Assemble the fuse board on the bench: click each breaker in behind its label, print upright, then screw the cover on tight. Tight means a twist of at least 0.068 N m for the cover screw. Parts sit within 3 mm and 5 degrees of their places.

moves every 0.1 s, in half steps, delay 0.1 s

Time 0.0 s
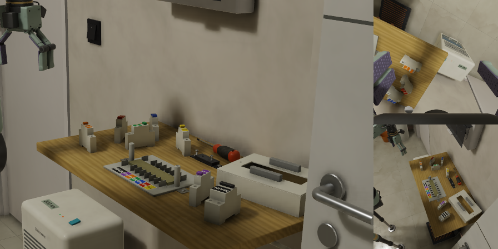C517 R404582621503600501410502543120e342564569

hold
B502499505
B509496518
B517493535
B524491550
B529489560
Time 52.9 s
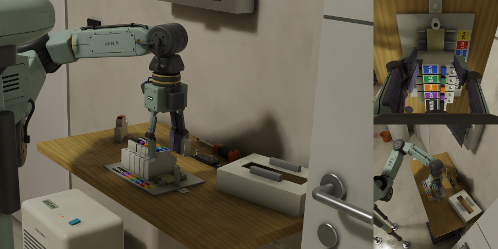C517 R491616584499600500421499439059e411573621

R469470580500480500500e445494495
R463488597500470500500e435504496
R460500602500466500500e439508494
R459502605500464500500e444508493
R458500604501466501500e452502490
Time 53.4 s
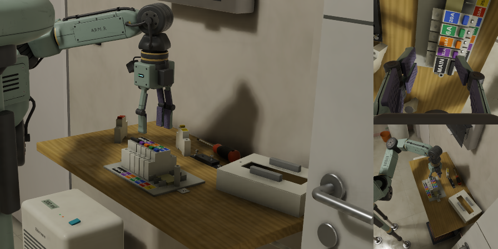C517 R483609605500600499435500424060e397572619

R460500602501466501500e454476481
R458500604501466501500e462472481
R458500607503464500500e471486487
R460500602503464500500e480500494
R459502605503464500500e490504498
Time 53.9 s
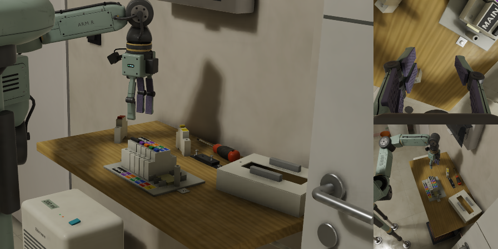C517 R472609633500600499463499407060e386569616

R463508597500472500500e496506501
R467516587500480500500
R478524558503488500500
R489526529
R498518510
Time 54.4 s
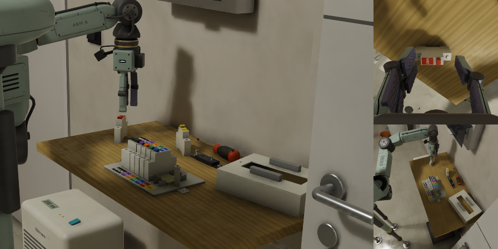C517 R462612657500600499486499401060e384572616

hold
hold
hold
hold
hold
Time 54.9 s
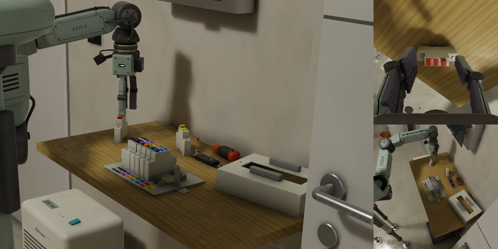C517 R462615658500600500486500401060e384573617

R502520496
R503538494500502500500
R501540499e494516503
R500532500e496510501
R500518500
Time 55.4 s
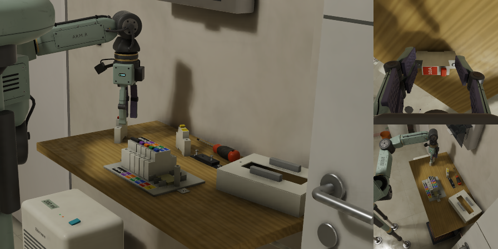C517 R462621658500600500485500401060e383576617

R500506500
hold
R499500499500500500472
hold
R500500500
hold
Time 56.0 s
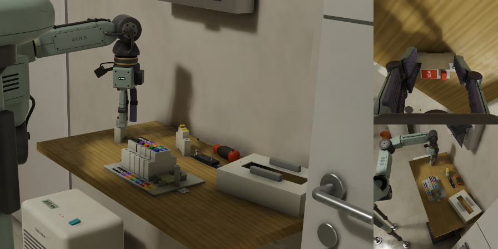C517 R462623657500600500485500401053e383577617

hold
hold
hold
hold
hold
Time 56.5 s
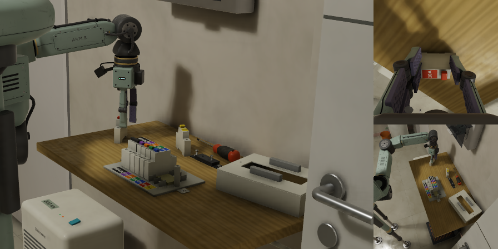C517 R462623657500600500485500401043e383577617

hold
R500484500
R500464500
R500436500
R503418497e517458492
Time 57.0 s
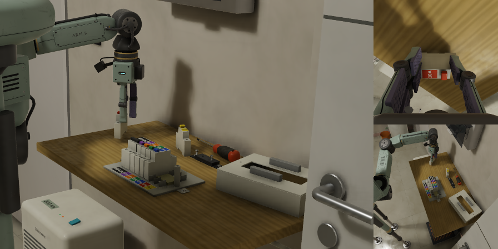C517 R462618657500600500485500401043e383576617

R512416478499506501500e517454489
R521428452499512501500e513464490
R530458427500520500500e507476493
R536482410500526500500e504488496
R540496403499530499500e508496500
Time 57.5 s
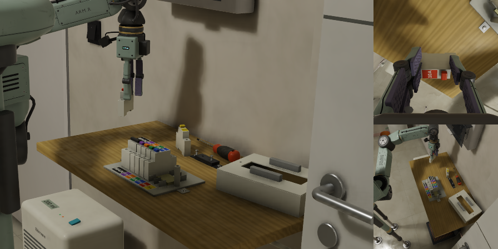C517 R467601646500600500474500403043e387566615

R542500405497532500500e514496503
R542500402497532500500e521496505
R542500402500530500500e527494505
R540500403500530500500e532494505
R542500402497532500500e539494507
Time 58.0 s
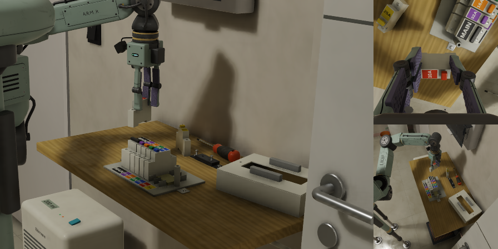C517 R478601620500600501448501414043e391565615

R543500401497532500500e547492505
R543498401499532499500e551490504
R542498399499530499500e557488501
R540502403500526500500e561490500
R540512406500520500500e562490499
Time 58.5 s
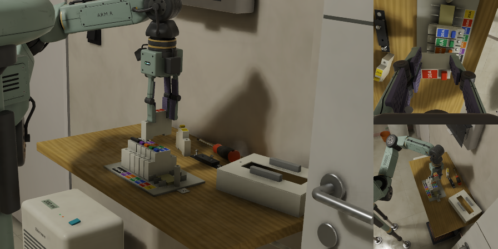C517 R490601593500600500426500433043e403562616

R536524416499512499500e555492497
R518550449e530510505
R502572487e504528513
R496566504e493530513
R497540506
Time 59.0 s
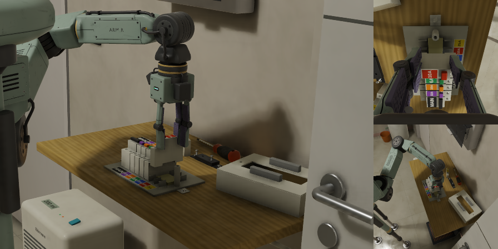C517 R495613579500600500421500439043e414563617

R497518503
hold
hold
hold
R500502500501500501500
R500506500
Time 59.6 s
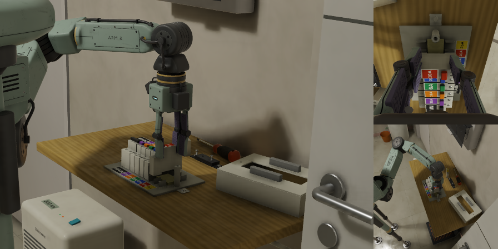C517 R495617580500600500421500438043e413566618

R500512500
R499516501
R499516501
R500516500
hold
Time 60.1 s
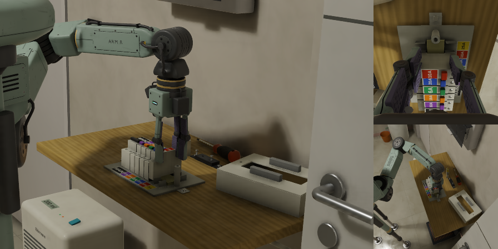C517 R494620580500600500421500438043e413567619

hold
R500510500
R500518500
R500526500
R501532501499500501500
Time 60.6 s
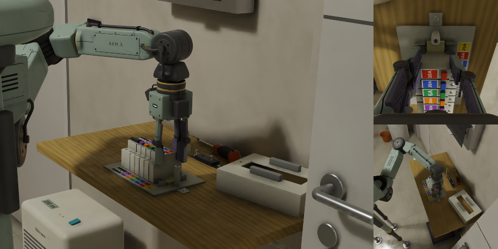C517 R495621580500600501421501438043e414567619

R500534503
R500532503
R500522500e496504501
R500512500
R500504500
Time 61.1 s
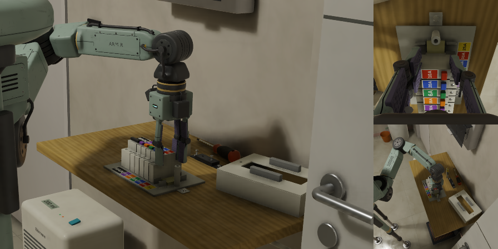C517 R495621580500600501421500438043e414567619

R500498500
R500496500
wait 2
R500498500499500501510
R500498500499500501509
hold
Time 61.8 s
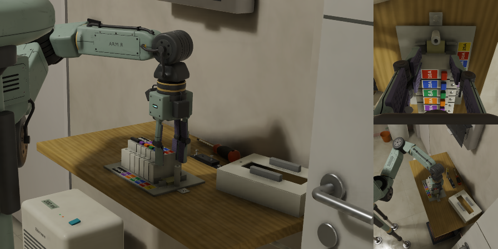C517 R494621580500600501421500438043e414567619

hold
hold
hold
hold
R500480500500500500508
R501460504500498500500
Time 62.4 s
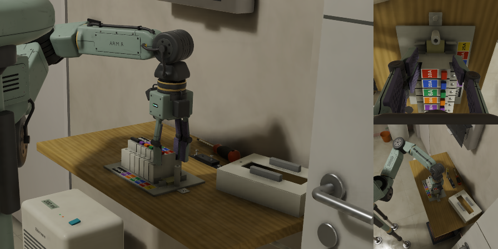C517 R494621580499600500421499438052e414567619

R502448526500486497500e485474490
R502450554502472496500
R504466582503450494500e469492496
R506488602504432493500e470518506
R507502612504422490500
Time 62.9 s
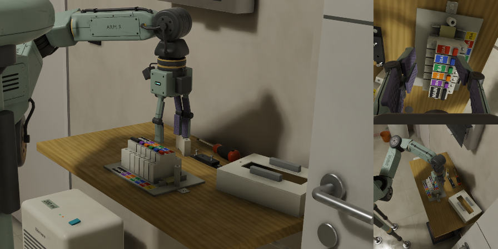C517 R495609590502600501436502423060e409563617

R506502610503422489500
R505500612503422486500
R506500610503424486500e480510502
R508506603502434487500e490526510
R508512592502446487500
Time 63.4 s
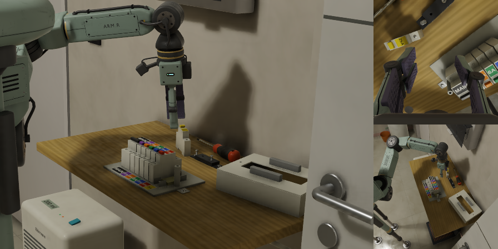C517 R497609620509599507503507400060e402566618

R506518564500468492500
R503518535499488499500
R504514513
R501506501501500501500
hold
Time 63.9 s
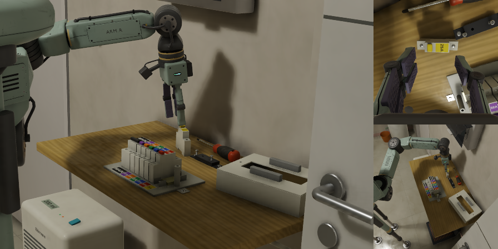C517 R498613635512599509529505405060e403571620

hold
R504512502496500504500
R506526503493500510500
R506536503488502517500
R503538500487502518500
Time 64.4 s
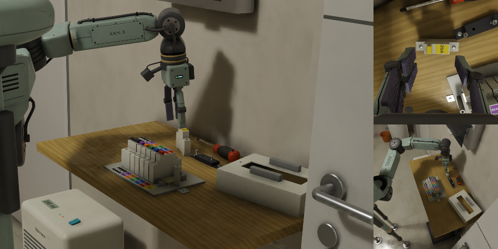C517 R498616635508599507529504405060e405572620

R501534499491500511500
R500524500e504506502
hold
R500502500
hold
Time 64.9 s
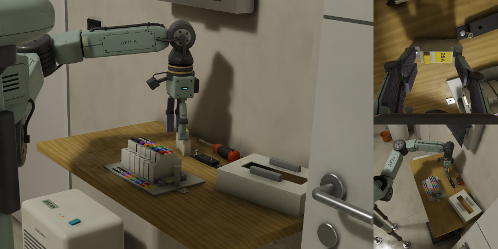C517 R499623636500600500529500404060e410575621

R500500500500500500472
hold
hold
hold
hold
